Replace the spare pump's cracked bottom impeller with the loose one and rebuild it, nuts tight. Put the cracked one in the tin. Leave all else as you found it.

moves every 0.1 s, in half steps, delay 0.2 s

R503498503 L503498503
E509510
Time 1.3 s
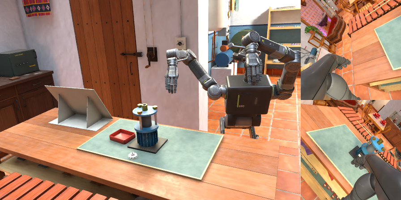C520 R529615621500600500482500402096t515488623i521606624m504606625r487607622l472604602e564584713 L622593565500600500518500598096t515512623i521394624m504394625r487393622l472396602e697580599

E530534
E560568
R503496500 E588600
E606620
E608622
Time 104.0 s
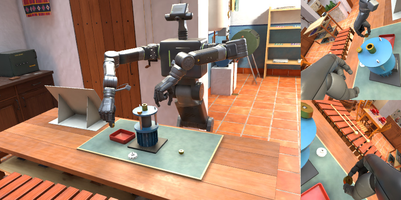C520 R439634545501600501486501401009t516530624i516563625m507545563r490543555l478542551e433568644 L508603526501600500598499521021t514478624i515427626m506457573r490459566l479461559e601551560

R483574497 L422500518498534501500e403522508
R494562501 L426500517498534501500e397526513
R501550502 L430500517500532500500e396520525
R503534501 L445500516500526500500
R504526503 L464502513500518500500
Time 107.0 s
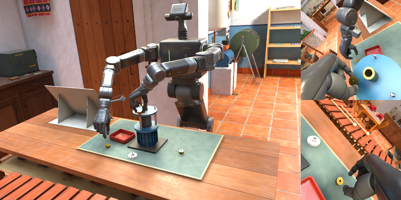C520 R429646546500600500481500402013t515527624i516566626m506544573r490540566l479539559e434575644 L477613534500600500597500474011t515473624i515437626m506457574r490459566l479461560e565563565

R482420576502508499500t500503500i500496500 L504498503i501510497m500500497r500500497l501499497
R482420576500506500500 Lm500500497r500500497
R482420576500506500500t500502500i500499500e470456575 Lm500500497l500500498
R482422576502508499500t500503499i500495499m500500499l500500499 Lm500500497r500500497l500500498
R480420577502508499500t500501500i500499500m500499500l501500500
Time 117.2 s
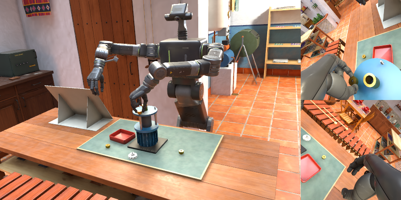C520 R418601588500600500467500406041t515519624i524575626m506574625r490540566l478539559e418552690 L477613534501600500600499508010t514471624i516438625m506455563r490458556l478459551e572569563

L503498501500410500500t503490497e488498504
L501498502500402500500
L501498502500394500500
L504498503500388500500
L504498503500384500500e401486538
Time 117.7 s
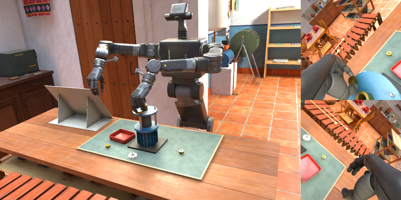C520 R418602588500600500467500406041t515519624i524575626m506574625r490540566l478539559e417552690 L477613534500600500564500577009t514470624i516437625m506455562r490457556l478458551e573566562

L504498503500382500500i501510497
L502498504499404498500t501495499i500505499
L503498505501448497500t500499500i501500500
L504496504502508499500t500501500i500499500
L506496504502568499500t500502500i500499500e564496462
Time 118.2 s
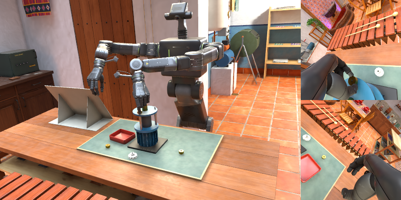C520 R418601588500600500467500406041t515519624i524575626m506574625r490540566l478539559e417551690 L477613533499600499483501599010t514470624i515437625m506455562r490457556l478458551e552564572

L507496501502604499500t500503500i500499500
L506496504502616499500t500503500
L504494503501612502500e581512469
L501498502501606502500e564504480
L501498502501600502500
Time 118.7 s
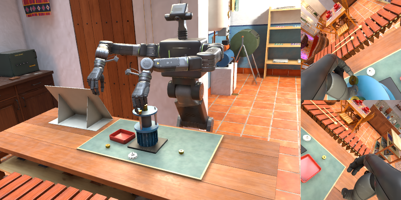C520 R419601588500600500467500406041t515519624i524575626m506574625r490540566l478539559e418552690 L477612534501600500546500589014t514474624i515433626m506455562r490457556l478458551e566564565

L503498501501594502500
L504496500501590502500t501501500i500499499m500501504r500502504l500501503
L504500498501588502500t501496501i500505500m500502512r500503510l501503509
L503502501503586501500
L503502501500586500500i500504500
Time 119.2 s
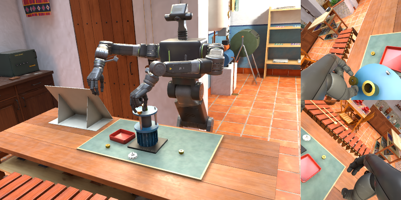C520 R418601588500600500467500406041t515519624i524575626m506574625r490540566l478539559e418553690 L477612534501600499597500524015t514474624i516433625m506456564r490458558l478459552e576568562

L501500502500562500500t500499500
L504500503500530500500t500495498i501506498
Lt500489497i501509498m500500497r500500498l500499498
L504498500t500486496i501510497r500500497l501500497
L504498500498476501500t499492498i500507498m500500497l501500497e523496488
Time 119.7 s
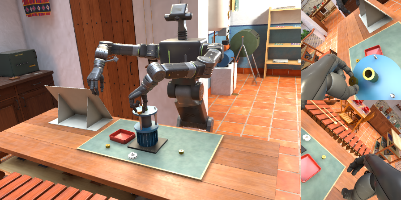C520 R418601588500600500467500406041t515519624i524575626m506574625r490540566l478539559e418553690 L477613534501600500597500474011t516472625i516437625m506457574r490460566l479461560e564571566

L503498501498442501500t499495499i501505499m500500497r500500497l501500497
L504498500500420500500t499494499m500500497r500500497
L504498500501414502500t501493499i501506499m500500497l500499498
L503498501501414502500t502492498i501508498m500500497r500499498l500499498e519484493
L502498504501412502500t503491498i501510497m500500497r500499498e497498499
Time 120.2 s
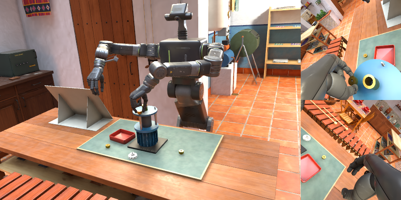C520 R418601588500600500467500406041t515519624i524575626m506574625r490540566l478539559e418552690 L477613534501600500599499514010t514471624i516436626m506457569r490460561l479461555e573570563

L502498504500406500500t503490497i501511496m500500497r500499497l500499498
L502498504500402500500t503490497i501512496m500500497
L502496504500394500500m500499498r500499498l500499498
L504496503500388500500m500499498
L504496503499384498500m500499499r500499499l500499499e399486543
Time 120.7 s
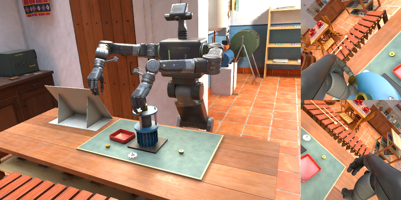C520 R418601588500600500467500406041t515519624i524575626m506574625r490540566l478539559e418552690 L477613534500600500557500582008t514470624i515436625m507456564r490459558l479459552e572567563

L502496504499386498500t502492498i501510497
L503496505499422498500t500497499i500503499
L503496505502472499500t499500500i500499500m500500501l500501501
L505496502502534499500t500502500i500499500r500501501
L505496502502584499500t500503500i500499500
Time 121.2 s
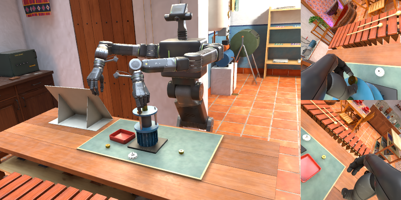C520 R418601588501600500467500406041t515519624i524575626m506574625r490540566l478539559e418552690 L477613534500600499478501597010t514470624i515435625m507455563r490458557l478458551e551565573

L508496503500612500500t500503500i500499500e594502451
L506494504500618500500t500503500i500498500
L502494504501610502500
L499496503501604502500m500500502r500500502l501500501e555508484
L500498500501598502500t501501501i500499500m500501505r500502503l501501504
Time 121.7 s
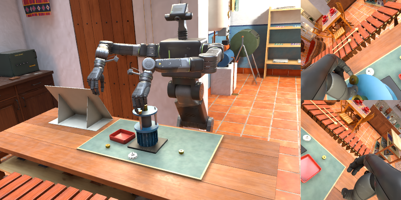C520 R419601588500600500467500406041t515519624i524575626m506574625r490540566l478539559e418552690 L478612534501600500553500585015t513474624i515432626m507455564r490459557l478459552e568566564

L502498499501592502500m500500506r500501506l500501503
L503500501503588501500t501499500i500503500m500501508r500501507l500501506
L503500501501588502500t501494500i500506500
L503500501501590502500
L503500501501580502500i500506500
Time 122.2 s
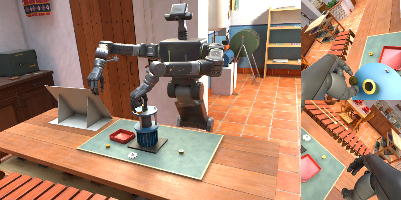C520 R418601588500600500467500406041t515519624i524575626m506574625r490540566l478539559e418552690 L477612534501600500598499518015t514475624i515432626m507457572r490460565l478461557e575570562

L502500504500548500500t500498499i501504499
L503498501498518501500t499493498i501507498m500500499r500499499l500500499
L504498500t499488497i501510497m500500497r500500497l501500497
Lt499488497i501508498
Lt499487496i502510497m500500497r500500497
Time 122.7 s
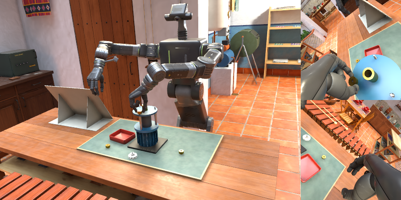C520 R418601588500600500467500406041t515519624i524575626m506574625r490540566l478539559e418552690 L477612534500600500596500474010t516472625i515437625m507457573r490460566l478460559e564572566

L502498499500476500500m500500497r500500497l500500498
L502498499500442500500t499489497m500500497l500500498e553494481
L503498501500418500500m500500497r500500497l500500498
L504498500498412501500t500488497m500500497r500500497l500499498
L504498500498412501500e523484493
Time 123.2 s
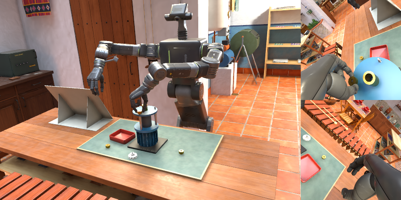C520 R418601588500600500467500406041t515519624i524575626m506574625r490540566l478539559e418552690 L477612534500600500600500499009t515471624i516438625m507457568r491460561l479460555e569572564

L504498500500412500500m500500497r499499497l500499498
L503498501500408500500
L504498500500402500500
L504498500500396500500t502491498i501510497m500499498r500499499l500499499
L504498500500388500500t502492498i500509497l500499499e417484530
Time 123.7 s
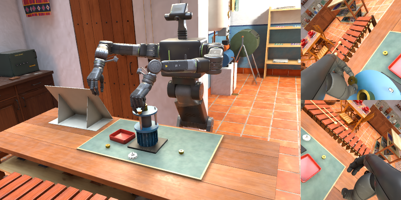C520 R418601588500600500467500406041t515519624i524575626m506574625r490540566l478539559e418552690 L477612534500600500571500571008t514470624i516437625m507456564r490459557l478459552e574567562

L504498500500382500500t502491498i501510497r500498499
L505498502499388498500t501492498i501509498
L504498504499424498500t500497499i501503499r499500500
L504498504499472498500t499500500i500499500r500501501
L506496504500534500500t499502500i500499500
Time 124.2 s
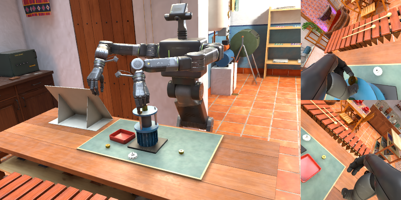C520 R418601588500600500467500406041t515519624i524575626m506574625r490540566l478539559e418552690 L477612533500600500483500598009t516470624i516436626m507455563r490458556l478458551e554565571

L505496502501586502500i500499500e580496454
L505496502501614502500t500503500i500499500
L504494503501620502500t500503500i500497500
L502492504501614502500m500500501l500501501e573510473
L499494503501606502500e559504484
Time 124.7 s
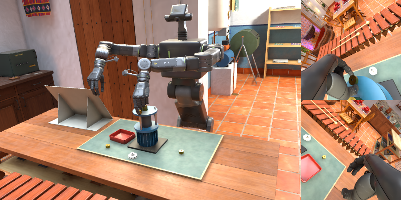C520 R419601588500600500467500406041t515519624i524575626m506574625r490540566l478539559e418553689 L478612534501600500534500594013t515473624i516434626m507455563r490459557l478458551e563565566

L499496503501600502500m500501505r500501502l501501503
L501498502499594503500i499500500m500501507r500501506l500501503
L503496501500590504500t500498500i499502499m499501510r500501509l501502507
L503498501500588504500t500495500i499506500r500500507
L503498501501588502500
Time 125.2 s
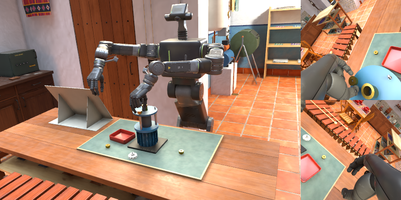C520 R418602588500600500467500406041t515519624i524575626m506575625r490540566l478539559e418553690 L477612534501600500594499534016t515475624i516431626m507457569r490460561l478460554e575568562

L503500501500580500500t500499500
L501500502501550502500t500499500i500503499
Lt500494499i501506498m500499498r500500498l500499499
L505498502t501489497i502509497m500500497r500500497l501500497
L505496502498492501500t501488497i502509497m500500497
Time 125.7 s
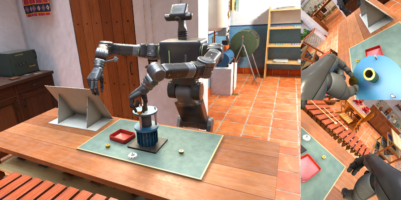C520 R418601588500600500467500406041t515519624i524575626m506575625r490540566l478539559e418552690 L477612534500600501597500474011t515473625i515437625m506457574r490460566l479461559e564571566

L504498500498462501500t501488497i502511497m500500497r500500497l501500497e537498484
L503498501500432500500i501511497m500500497r500500497
L504496503500418500500m500500497l500500498
L504498503500414500500m500500497r500500497l500500498
L504498503500412500500
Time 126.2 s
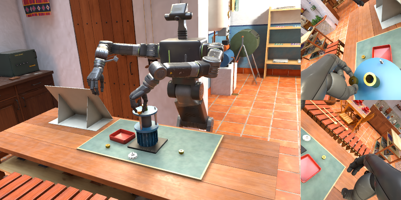C520 R418601588500600500467500406041t515519624i524575626m506575625r490540566l478539559e418552690 L477612534500600500600500505009t514471624i516438625m506456569r490460562l479461555e571571563

L503498501500410500500m500500497r500499497l500499498
L503498501500404500500
L504498503500400500500t503489498m500500497r500499498l500499498
L504498503500390500500
L504498503499384498500i502511497m500499498r499499498l500499499e404486536
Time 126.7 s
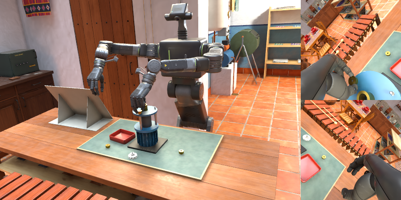C520 R418601588500600500467500406041t515519624i524575626m506574625r490540566l478539559e418552690 L477612534500600501566500575009t514471624i515437625m506456565r490459558l479460553e574565562

L502498504499382498500
L502498504499398498500t502494498i501507498r500499500
L503498505499440498500t500499500i499501500m500501501r501500501
L504498504501496497500t500501500i499499500r501501501l500501500
L505496502502556499500t501502500i500499500e552496470
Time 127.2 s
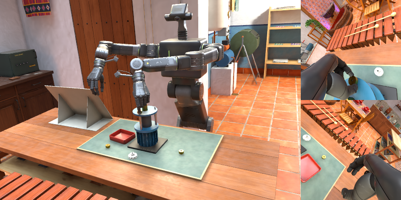C520 R418601588500600500467500406041t515519624i524575626m506575625r490540566l478539559e418552690 L477612533499600500480500598009t514470624i516437626m506455563r490458557l478459551e553563572

L505496502502598499500t500503500i500499499
L505494502500616500500t500503500i500499499e600500455
L504496503501616502500t500504500i500496500m500500502r500501502l501500502
L504494503501608502500i500497500r500502503l501501505e566510476
L501496502501600502500t501502500m500500506r499500505
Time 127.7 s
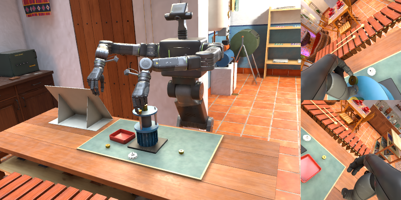C520 R419602588500600500467500406041t515519624i524575626m506574625r490540566l478539559e418552690 L477612534501600500542500591013t514473624i515433625m506456564r491459557l478460551e565563566

L502498499501594502500m500500506r499500504
R503498501 L504500498501590502500m500500503l500500502e504524498
L504498498501588502500t500495500i500504500m500500505r500500504l500500503
L503498501501588502500i500505500l500500503
L503502501500588500500t500495500i500505500
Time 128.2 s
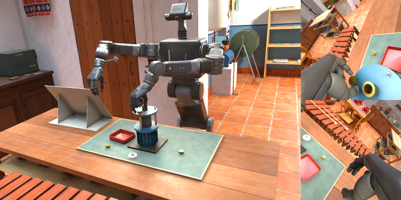C520 R418601588500600500467500406041t515519624i524575626m506575625r490540566l478539559e418552690 L477612534501600500594499535017t515476624i515430625m506457570r490460563l479461557e576568562

L502500504500570500500t500495500i500505500
L502498504501536502500t500499500i500501500
Lt500494498i501505498m500500499r500499499l500500499
Lt500489497i501508497m500500497r500500497l500500497
Lt500487496i501510497l501500497
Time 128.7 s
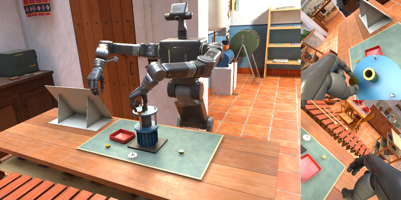C520 R418602588500600500467500406041t515519624i524575626m506575625r490540566l478539559e418552690 L477612534500600501597500474012t515473625i515436626m506457574r490460566l479461559e564570566

Lt500492498i501506499m500500497r500500497
Lt500493498i501504499m500500497r500500497l501499498
L502498499497482499500t500492498i501506498m500500497r500500497l500500498
L503498501497450499500t500493498i501505498m500500497r500500497l500500498
L503498501498424501500t500490498i500506499m500500497r500500497l500500498e563488478
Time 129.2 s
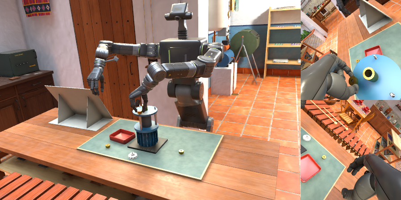C520 R418601588500600500467500406041t515519624i524575626m506574625r490540566l478539559e418552690 L477612534500600501597500475010t516472624i516437625m507457570r490460562l479460556e564571566

L504498500501414502500t500489497i500507498m500500497l500499498
L503498501501412502500t501488497i501509498m500500497r500499498l500499498e525482492
L503498501501412502500m500500497l500499498e504498498
L503498501500406500500m500499498r500499498
L503498501500404500500i501510497m500499498r499499499l500499499
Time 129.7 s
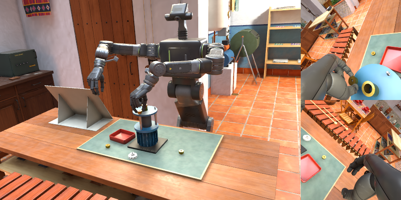C520 R418601588500600500467500406041t515519624i524575626m506574625r490540566l478539559e418552690 L477612534500600500594500533009t515471624i515436625m507457566r490460558l479460553e575568562

L503498501500396500500
L503498501500388500500
L503498501500384500500t502490498m500499500r500498499
L504498503500384500500t502491498i501509498r500499499
L504498504500414500500t501496499i500504499e410496549
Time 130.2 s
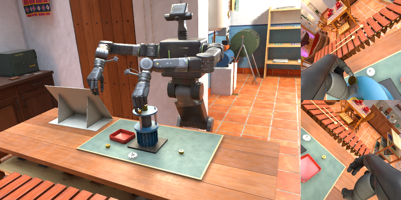C520 R418601588500600500467500406041t515519624i524575626m506575625r490540566l478539559e418552690 L477612534500600500524500597009t515470624i516436625m507456563r490459557l478458551e565566565

Lt499500500i500499500m500501500r500501501
L505498502502522499500t499502500m500501500
L505498502502576499500t499503500i500499500e570502461
L507496501500608500500t500503500i500499500
L505494502500620500500t500502500i500498500e598506458
